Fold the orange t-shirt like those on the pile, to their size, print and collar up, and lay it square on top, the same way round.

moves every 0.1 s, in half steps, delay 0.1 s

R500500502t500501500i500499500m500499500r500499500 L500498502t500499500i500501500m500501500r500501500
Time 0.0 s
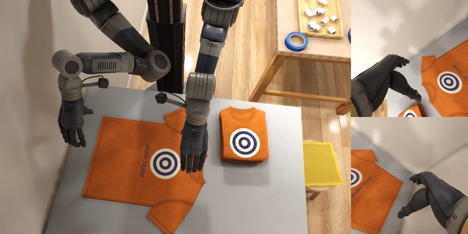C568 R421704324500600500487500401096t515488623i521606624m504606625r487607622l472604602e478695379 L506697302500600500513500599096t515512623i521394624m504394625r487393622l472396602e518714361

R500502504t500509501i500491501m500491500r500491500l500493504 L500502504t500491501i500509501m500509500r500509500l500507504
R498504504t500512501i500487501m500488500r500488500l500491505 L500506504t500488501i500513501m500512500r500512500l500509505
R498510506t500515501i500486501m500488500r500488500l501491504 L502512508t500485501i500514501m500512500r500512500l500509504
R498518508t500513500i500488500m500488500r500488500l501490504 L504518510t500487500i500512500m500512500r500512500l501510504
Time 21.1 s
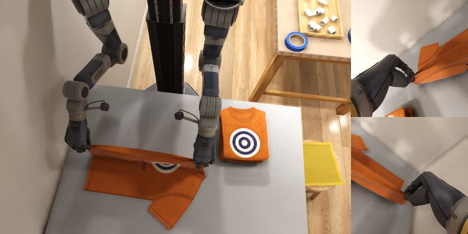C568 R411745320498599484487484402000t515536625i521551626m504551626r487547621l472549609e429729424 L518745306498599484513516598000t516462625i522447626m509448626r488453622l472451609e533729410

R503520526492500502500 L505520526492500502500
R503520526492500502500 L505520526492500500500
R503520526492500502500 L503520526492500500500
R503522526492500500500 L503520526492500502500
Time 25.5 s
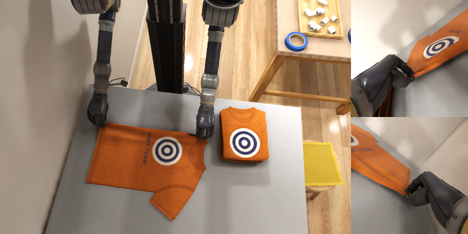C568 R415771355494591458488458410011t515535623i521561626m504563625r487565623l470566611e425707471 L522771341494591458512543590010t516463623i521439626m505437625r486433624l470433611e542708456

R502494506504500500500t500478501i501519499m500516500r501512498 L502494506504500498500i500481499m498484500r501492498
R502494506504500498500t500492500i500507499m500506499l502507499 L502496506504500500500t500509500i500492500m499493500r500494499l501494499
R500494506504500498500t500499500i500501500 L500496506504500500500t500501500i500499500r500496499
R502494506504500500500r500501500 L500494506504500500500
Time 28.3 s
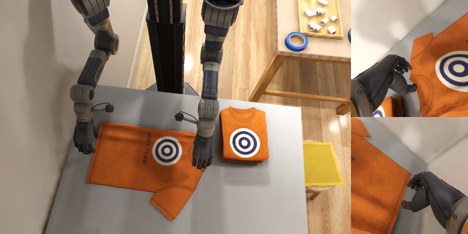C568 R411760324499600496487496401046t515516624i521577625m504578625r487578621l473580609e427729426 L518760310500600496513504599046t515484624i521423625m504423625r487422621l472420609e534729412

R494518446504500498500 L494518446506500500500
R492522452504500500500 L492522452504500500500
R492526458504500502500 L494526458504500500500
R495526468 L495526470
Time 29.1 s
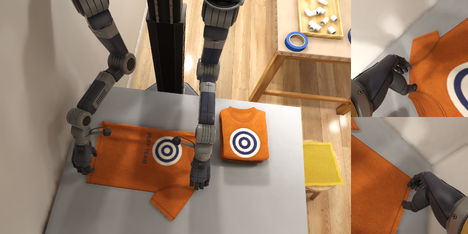C568 R409770309500600500487500401046t515516624i521577625m504578625r487578621l473580609e441728406 L516770295500600500513500599046t515484624i521423625m504423625r487422621l472420609e530729397

hold
L500500502
hold
hold
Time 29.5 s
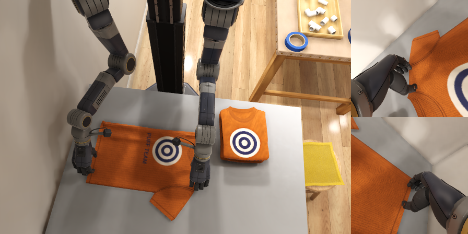C568 R409770309500600500487500401046t515516624i521577625m504578625r487578621l473580609e441728405 L515770295500600500513500599046t515484624i521423625m504423625r487422621l472420609e530729397

hold
R500498504 L500496502
hold
hold
R502498502
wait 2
R498498502
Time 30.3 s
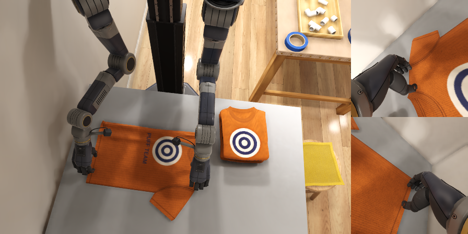C568 R409770309500600500487500401046t515516624i521577625m504578625r487578621l473580609e440728406 L515770295500600500513500599046t515484624i521423625m504423625r487422621l472420609e530729397

R496498502 L498498504 B500502500
R492500504 L492498504 B500504500
R490500504 L490500504 B500505500
R488498503 L488500503 B500507500
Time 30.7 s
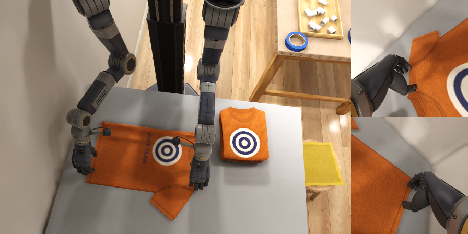C568 R409770309500600500487500401046t515516624i521577625m504578625r487578621l473580609e442728405 L515770295500600500513500599046t515484624i521423625m504423625r487422621l472420609e531729397

R484498503 L484500503 B500509500
R482498505 L480500505 B500510500
R478498505 L478498505 B500511500
R474498505 L476498505 B500513500
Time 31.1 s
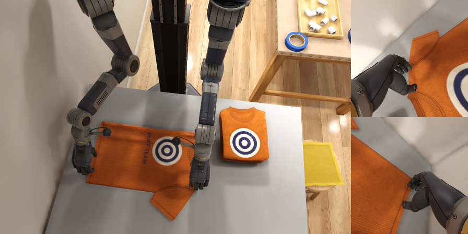C568 R409770309500600500487500401046t515516624i521577625m504578625r487578621l473580609e446727403 L515770295500600500513500599046t515484624i521423625m504423625r487422621l472420609e535729396

R474498505e505496482 L474498505 B500514500
R474500505e505496482 L472500505 B500514500
R472500505e501496482 L470500505 B500515500
R468498507 L468498505 B500515500
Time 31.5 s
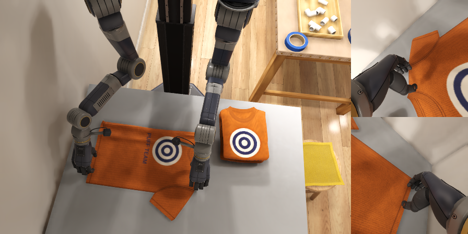C568 R409770309500600500487500401046t515516624i521577625m504578625r487578621l473580609e453727399 L515770295500600500513500599046t515484624i521423625m504423625r487422621l472420609e541729395

R470498507 L470498505 B500516500
R470498505 L470498507 B500516500
R470498505 L470498507 B500516500
R472498507 L470500507 B500515500
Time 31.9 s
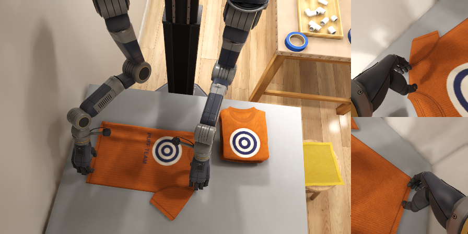C568 R409770309500600500487500401046t515516624i521577625m504578625r487578621l473580609e458726394 L515770295500600500513500599046t515484624i521423625m504423625r487422621l472420609e548729393

R472500507 L472500507 B500514500
R472498505 L474498505 B500514500
R474498505 L474498505 B500513500
R478500505 L476498505 B500512500
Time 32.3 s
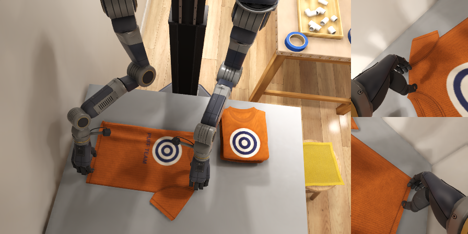C568 R409770309500600500487500401046t515516624i521577625m504578625r487578621l473580609e463725390 L515770295500600500513500599046t515484624i521423625m504423625r487422621l472420609e553729391

R480498503 L480498503 B500511500
R482498503 L482500503 B500509500
R486500503 L486500503 B500507500
R488500503 L488498503 B500506500
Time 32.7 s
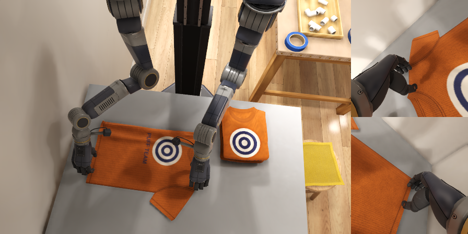C568 R409770309500600500487500401046t515516624i521577625m504578625r487578621l473580609e466724387 L515770295500600500513500599046t515484624i521423625m504423625r487422621l472420609e556729389

R492498504 L492498504 B500504500
R496498504 L496498504 B500502500
L498498502
hold
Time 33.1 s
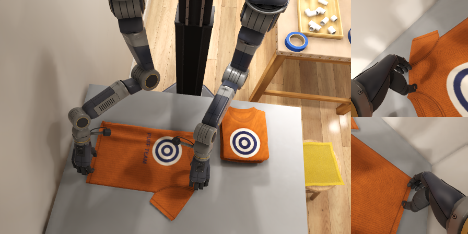C568 R409770309500600500487500401046t515516624i521577625m504578625r487578621l473580609e467724386 L515770295500600500513500599046t515484624i521423625m504423625r487422621l472420609e557729389

hold
hold
hold
R502502502 L502502502
R502508502 L502508502
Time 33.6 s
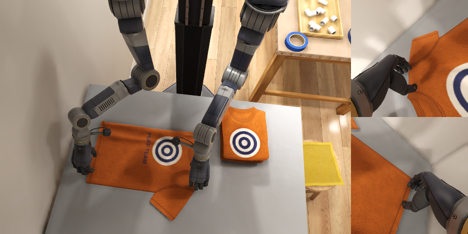C568 R409770309500600500487500401046t515516624i521577625m504578625r487578621l473580609e466724386 L515770295500600500513500599046t515484624i521423625m504423625r487422621l472420609e557729389

R502512500 L502514502
R504514500 L502516500
R504510500 L502516500
R504504502 L502512500
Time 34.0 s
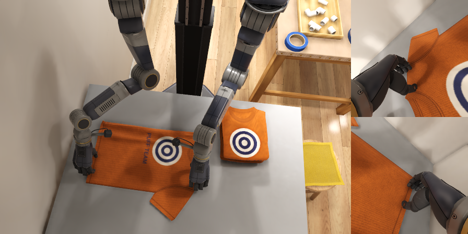C568 R409773309500600500487500401046t515516624i521577625m504578625r487578621l473580609e466724387 L515773295500600500513500599046t515484624i521423625m504423625r487422621l472420609e557729389

R502500502 L502510502
R502502502 L502508504
R500504500 L502510504t500499500
R500506500
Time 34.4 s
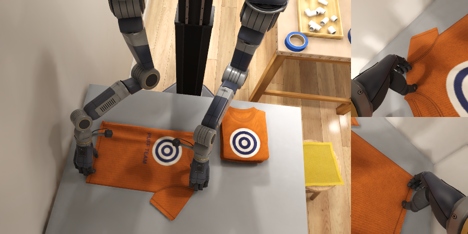C568 R409774309500600500487500401046t515516624i521577625m504578625r487578621l473580609e466724387 L515774295499600500513500599046t515484624i521423625m504423625r487422621l472420609e557729389

R502506500 L502508502
R502508502m500500501
Lt500498500i500499501
R502506502t500501500m500500501
Lm500499500
hold
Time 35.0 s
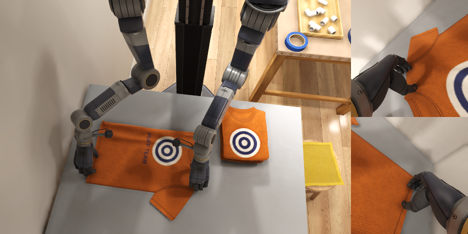C568 R409774309499600500487500401046t515516624i521577625m504577625r487578621l473580609e466724387 L515774295499600500513501599046t515484624i521424626m504423625r487422621l472420609e557729389

hold
Rt500502500 L502508504t500498500
Li500498500
R502504502 Lt500498500
Rm499500500 L502506502
R502506502i500501501
L502508502
Rm500501500
Rt500502500i500501500
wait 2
Rt500506500i500494500m500496501r500495500l500496500 L502506504t500494500i500505500m500505500r500505500l500505500
R502506504t500505500 Lt500495500
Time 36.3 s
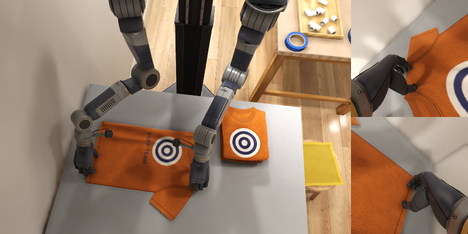C568 R409774309500600500487500401045t515517624i521577626m504577625r487578621l473580609e466724387 L515774295499600500513500599046t515484624i521423626m504423625r487423621l472420609e557729389

R502506506t500505500i500494500m500495500r500495500l500496500 L502508506t500495500i500506500m500505500r500505500l501505500
R502506510t500505500i500493500m500494500r500495500l500496500 L502508510t500496500i500506500m500505500r500505500l501505500
R502506510i500493500m500494500r500495500l500496500 L502508510t500496500i500506500m500505500r500505500l500505500
R502506508t500505500i500492500m500495500r500495500l500496500 L502508510t500496500i500506500m500505500r500505500l500505500
